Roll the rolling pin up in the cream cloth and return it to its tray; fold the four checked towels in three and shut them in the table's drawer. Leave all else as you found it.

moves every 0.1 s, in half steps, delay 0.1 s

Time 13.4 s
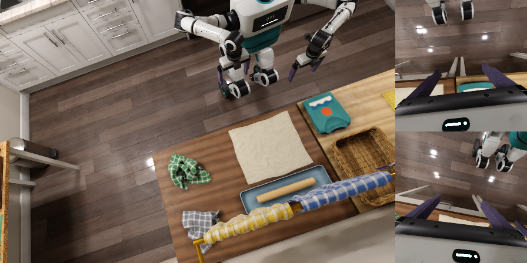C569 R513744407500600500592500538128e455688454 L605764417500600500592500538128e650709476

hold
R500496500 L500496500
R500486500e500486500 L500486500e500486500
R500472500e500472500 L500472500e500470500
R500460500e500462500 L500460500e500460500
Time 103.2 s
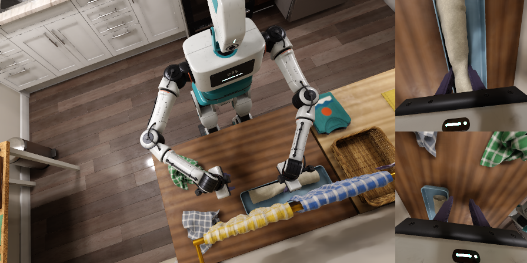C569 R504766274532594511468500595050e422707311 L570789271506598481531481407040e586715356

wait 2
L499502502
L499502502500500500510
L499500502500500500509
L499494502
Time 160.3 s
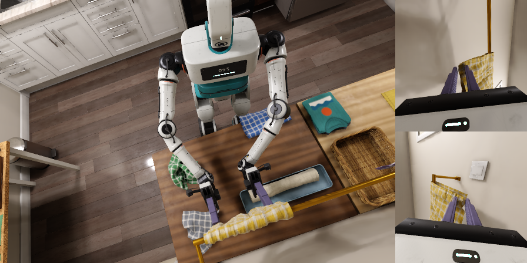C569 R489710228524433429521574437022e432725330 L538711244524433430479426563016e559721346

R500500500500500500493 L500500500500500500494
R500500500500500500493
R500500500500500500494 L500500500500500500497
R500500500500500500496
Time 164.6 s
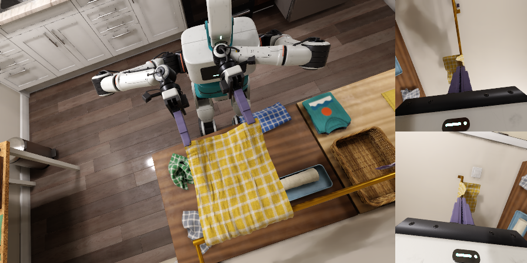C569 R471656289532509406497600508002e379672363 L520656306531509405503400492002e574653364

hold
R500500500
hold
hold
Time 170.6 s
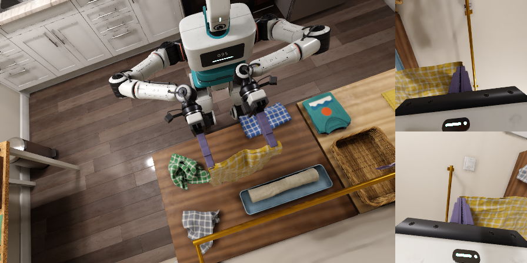C569 R489670274531517407494598516002e398673360 L538670290532517407505401484002e584663387

hold
hold
hold
hold
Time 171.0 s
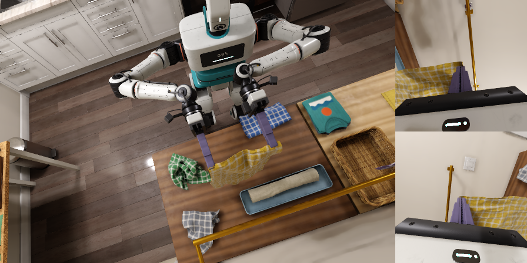C569 R489670274531517407494598516002e398673360 L538670290532517407505402483002e584663387

hold
hold
hold
hold
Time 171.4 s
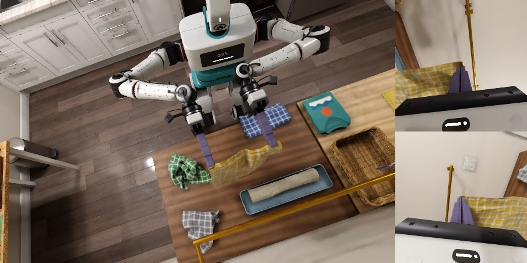C569 R489670274531517407494598516002e398673360 L538670290532517407505402483002e584663387

hold
hold
hold
R499516504506500502500 L499516504506500502500
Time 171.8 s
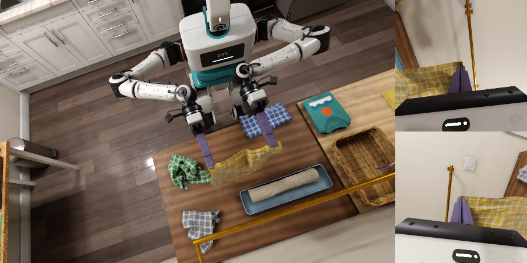C569 R489670274531517407494598516002e398673360 L538670290532517407505402483002e584663387

R497532508509500503500 L498532506509500503500
R497540509511500504500 L497540509511500504500
R495540513513500505500 L495540513511500504500
R494538517513500505500 L494538517511500504500
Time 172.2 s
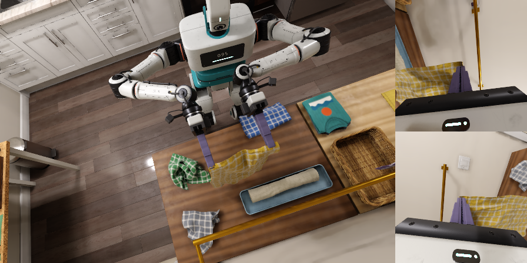C569 R488677276531526408491597524002e397674360 L537677292531525408508403476002e584665386

R493538521513500505500 L493538521513500505500
R492538525515500505500 L492536525517500506500
R490538528519500506500 L492538529521500507500
R488536536521500505500e492488510 L490538535521500507500
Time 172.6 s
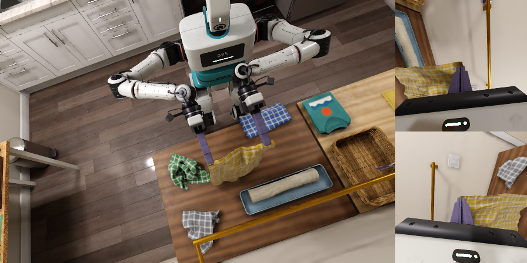C569 R486686281530537412488593535002e395674361 L535685298529537412512407465002e585666385

R488536542521500505500 L486538540521500507500
R485538544521500507500 L485538544521500507500
R485540544523500508500 L484540545521498507500
R484540545525500508500 L486542546523498508500
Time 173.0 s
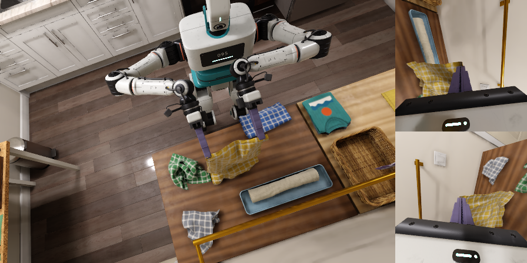C569 R483694290527552419483586549002e393672363 L532694307527551419517414451002e585667385

R484542547526500509500 L484542547527500507500
R485546550526500509500 L484544547527500507500
R485546550526500509500 L483546549526500509500
R482548551526500509500 L482548551526500509500e501506498
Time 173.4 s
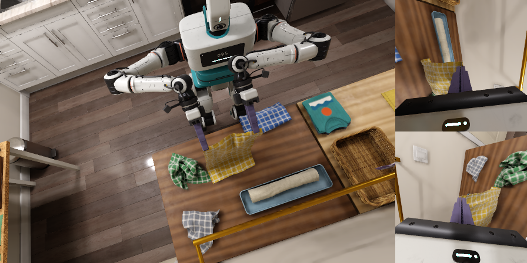C569 R479703301524568430478573564002e392672364 L529703317524568430521426436002e585669383

R483544549525500508500e496496507 L485544550526500509500
R489526532517500506500 L489526532517500506500
R497508509
hold
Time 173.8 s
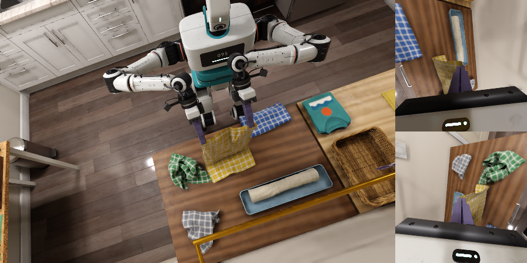C569 R477709308520577439475564573002e391672365 L526710325520577439525436427002e585670383

hold
R500500500 L500500500
hold
hold
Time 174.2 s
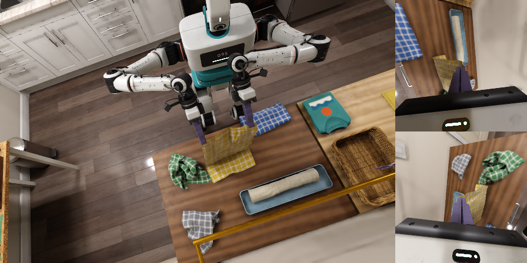C569 R477709308520577439475564573002e391672365 L526710324520577439525436427002e585670383

hold
R490522518508500503500 L492522518508500503500e499490504
R481544538515500505500 L483544538517500506500e499490504
R476554547519500506500 L480552546519500506500
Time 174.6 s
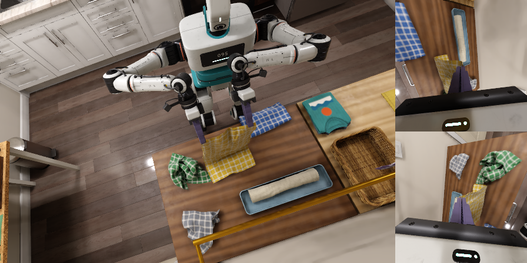C569 R475714312519580443474560576002e390673366 L525714328519580444526440424002e584669384

R477554547521500507500 L482554547521500507500
R480554546521500507500 L481556549521500507500
R479556548521502507500 L481554550521500507500
R479556550521500507500 L481556550521500505500
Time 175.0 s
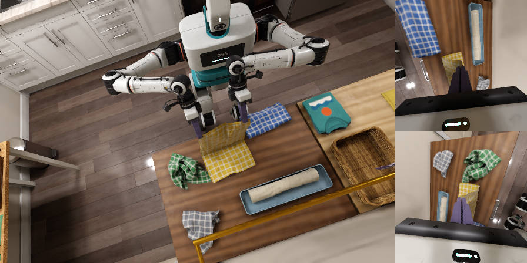C569 R470726322515589456472547584002e387676366 L520726339515589456529454416002e584673381

R481556550521500507500 L482556551521500505500
R481558555523500508500 L481558555523500508500
R482560559525500508500e491510501 L480560559523500508500
R479562561525500507500e493514502 L481562561525500508500
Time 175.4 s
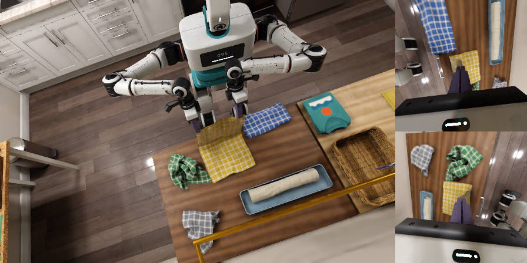C569 R466739334509595471469530590002e385679366 L516739351510595471530469410002e584680378

R479562561525500507500e494516500 L482562559525500508500
R481562555525500508500 L481562555525500508500
R485558550523500508500 L483560549523500508500e504538493
R488558542519500506500 L486558542519500506500e502534494
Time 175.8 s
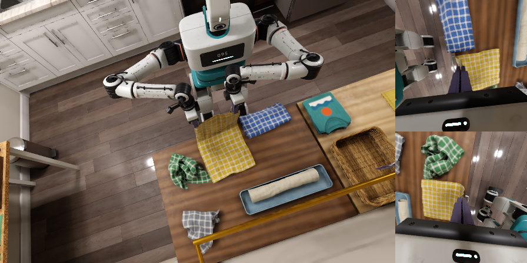C569 R462752346504599488468512594002e385683365 L512752363504599488532488406002e584689376

R488554534515500505500 L488554534515500505500
R491548526513500505500 L491548526513500505500
R494540517513500505500 L495540515513500505500
R501528496513500505500 L503528497513500505500
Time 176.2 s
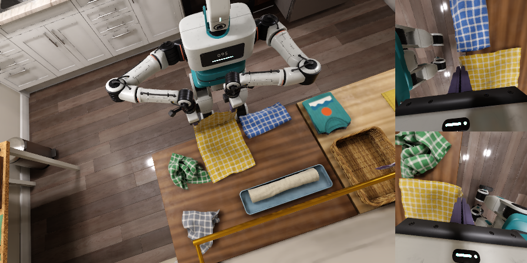C569 R460763352500600499468501595002e386687363 L510763369501600499532499405002e585696375

R508518475513500505500 L510518478513500505500
R514512460513500505500 L514512460513500505500
R514510452511500504500 L514510452513500505500
R514514452509500503500 L514514452511500504500
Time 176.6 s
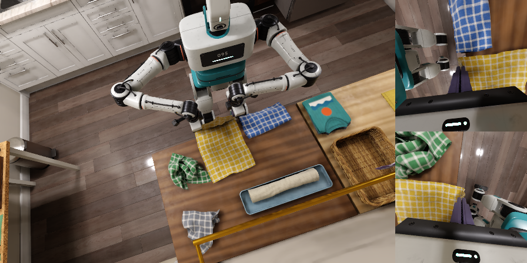C569 R462766345497599509468490594002e392689358 L513766361497600510532510406002e587701376

R516520455509500503500e538504475 L516520455509500503500
R514526458509500503500 L515526456509500503500
R514528458509500503500 L514528458509500503500
R513530462509500503500 L513530462508500503500
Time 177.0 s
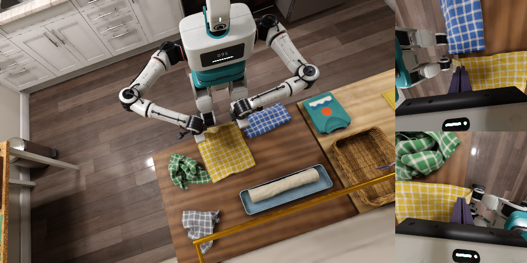C569 R465771335494598517468482593002e401691352 L516771352494598518532519407002e586705376

R510530465508500503500 L512530466508500503500
R508530469508500503500 L508530469508500503500
R509530474508500503500 L507530473507500504500
R508530475506500502500 L508530477507500504500e487514495
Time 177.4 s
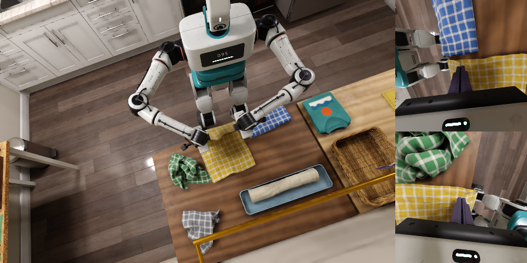C569 R468778328492597524469474592002e409696348 L518778345492597524531525408002e583710375

R508530477506500502500 L507532479506500502500e483512494
R506532481508500503500 L507532479506500502500e481514494
R504534482508500503500 L506532481508500503500
R505532485506500502500 L505532485508500503500
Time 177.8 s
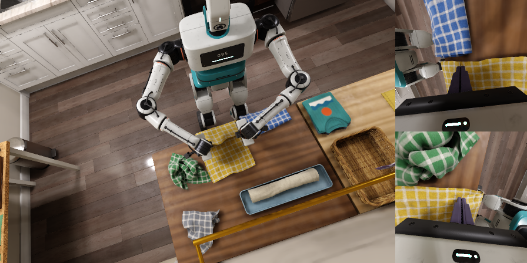C569 R469785324490595530469469590002e417701346 L520785341490595530530531410002e579713374

R504530489506500502500 L504530489506500502500
R502520494 L502520494
hold
hold
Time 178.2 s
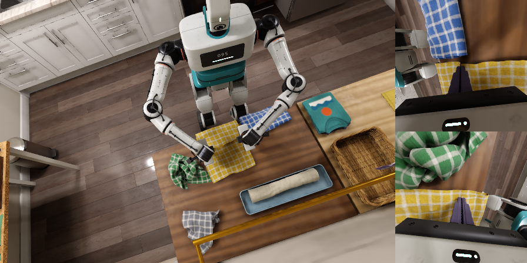C569 R470789322489594532470466589002e420704345 L520789339489594532530534411002e577716373

hold
hold
hold
R501500498498500499510 L501500498500500500510
R501500496498500499520 L501500496498500499520
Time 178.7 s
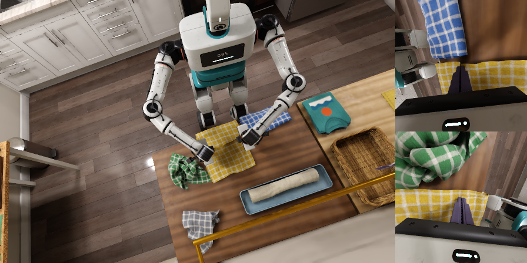C569 R470789322489594532470467589002e420704345 L520789339489594532530533411002e577716373

R502498494496500499500 L502498494496500499500
R503496492494500498527 L503496492494500498527
R506488483489500496500e491480501 L505488485489500496500
R509480474483500494507 L508480475481500494519
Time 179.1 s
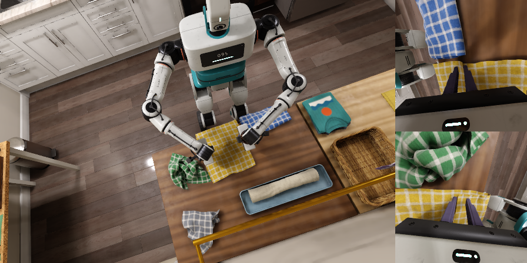C569 R470788320491596527469472591029e419702345 L521788337491596527530528409029e578714374

R513476462479500493500 L512476466477500492500
R516480455477500492500 L514480458479500493500
R519488445481500494500 L516486448483500494500
R521496438487500495504 L516496442487500495504
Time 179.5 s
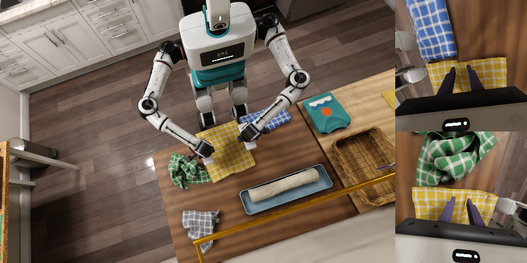C569 R474784310496599512468488594036e417699346 L524784328496599512532512406036e579709373

R527502429489500496500 L518502434489500496500
R528504423488500498500 L520504429489500496500
R527506427486500497500e553506493 L520506431487500495500
R525510433487500495500 L518510436486500497500e474502491
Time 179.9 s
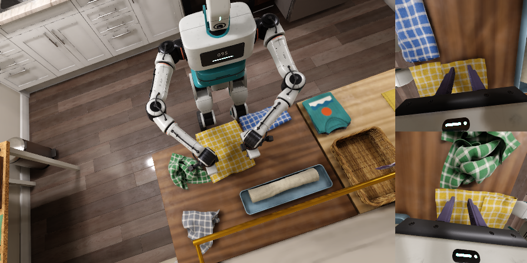C569 R480785295499600504468496595040e428701344 L528785313499600503532503405040e572710371

R519522443 L518524447e467506491
R514536458496500499503 L512536460496500499503
R508536477 L507536479
R501526492 L503524492
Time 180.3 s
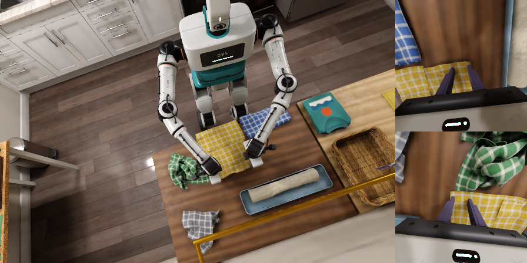C569 R483791285500600500468500595040e438707344 L531791304500600500532500405040e565712370

R499514497 L500514500
R500508500 L498510499
R500506500500500500497
L500502500500500500497
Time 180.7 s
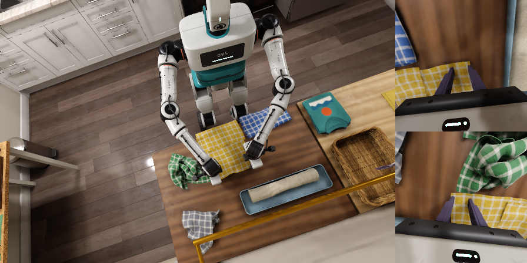C569 R483793285500600500468500595043e439708344 L531793304500600500532500405043e565713370

L500502500500500500509
R500502500500500500496
hold
R500502500500500500503
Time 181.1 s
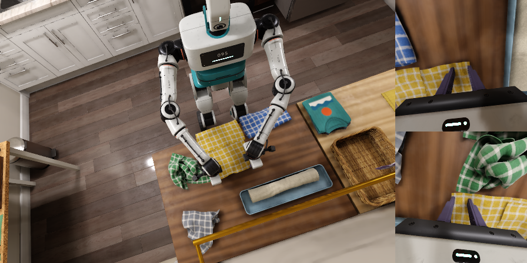C569 R483793285500600500468500595039e439708344 L531793304500600500532500405042e565713370

hold
hold
R500502500500500500495 L500500500500500500493
hold
hold
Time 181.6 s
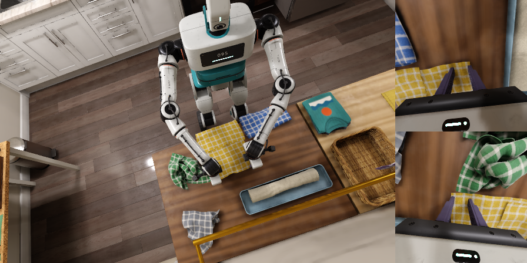C569 R483793285500600500468500595042e439708344 L531793304500600500532500405042e565713370

L500502500500500500504
hold
hold
R500502500500500500493 L500502500500500500493
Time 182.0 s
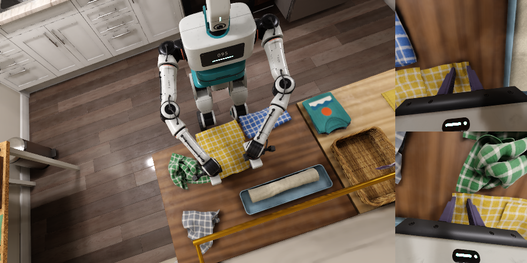C569 R483793285500600500468500595034e439708344 L531793304500600500532500405036e565713370

R499502502 L499502502
R499502504500500500493 L499500504
R498502506 L498500506
R498502506502500501493 L498502506500500500493
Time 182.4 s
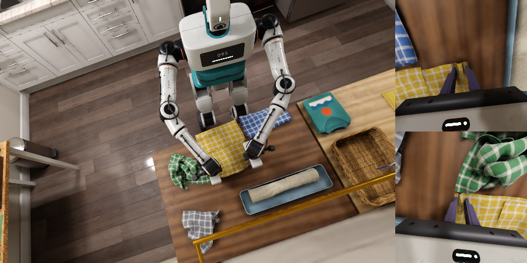C569 R483793286500600499468501595020e437708344 L531793305500600500532500405028e566713371

R498502506 L499502504
R498502506500500500495 L498502506500500500493
R497502508 L497500508
R498500506500500500497 L498500506502500501495
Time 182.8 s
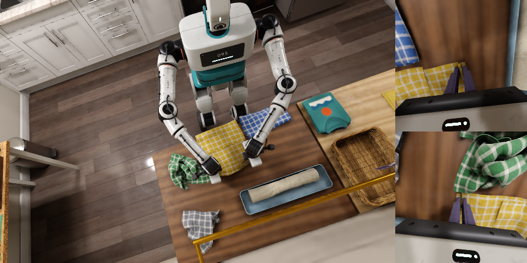C569 R482793287500600500468500595007e436707344 L530793307501600499532499405014e567713371

hold
L500500500500500500497
R499500502 L499500502
R499500502500500500497 L500500500500500500497
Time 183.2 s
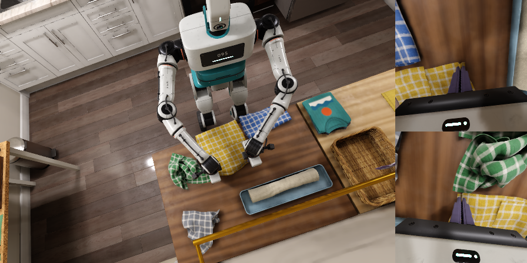C569 R482793288500600500468500595003e435707344 L530793307500600500532500405003e568713371

L500500500
hold
R500500500500500500504 L500500500500500500504
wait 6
R499482504496500499500 L499484504494500498500
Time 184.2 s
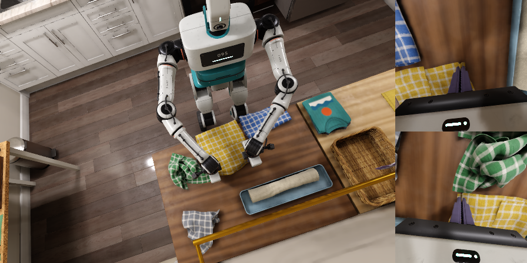C569 R482793288500600500468500595003e435707344 L530793307500600500532500405003e568713371

R497462508491500497500 L497466509491500497500
R495454513489500496500 L497458516488500498500
R494458519489500496500 L495460520489500496500
R492460525489500496500 L493464521489500496500e532470507
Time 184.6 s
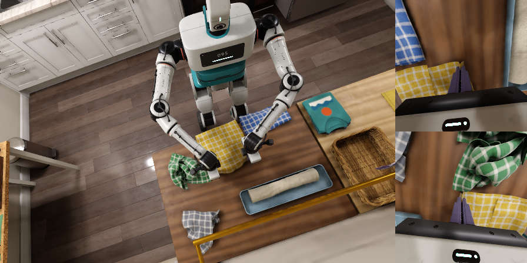C569 R481785290502600493468508594003e424700344 L529786309502600492532492406003e576709372

R491460526489500494500e447466512 L492466523489500496500
R489460532489500494500e449466514 L490464528489500496500
R489458538487500495500e445468519 L490462535489500496500
R484460547487500495500e441470524 L488464542487500495500
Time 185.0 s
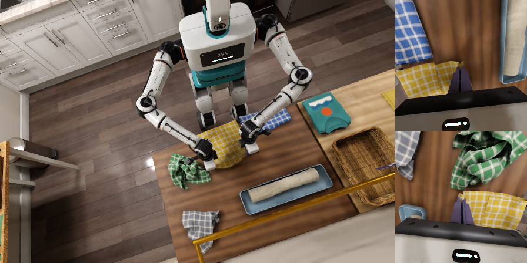C569 R479776296506598483469518593003e412693348 L527778315506598483531482407003e582702374

R482462553487500495500 L486466546487500495500
R481470555487500495500 L486474548487500495500
R481480555487500495500 L485482550487500495500
R481492557489500496500 L485492550487500495500
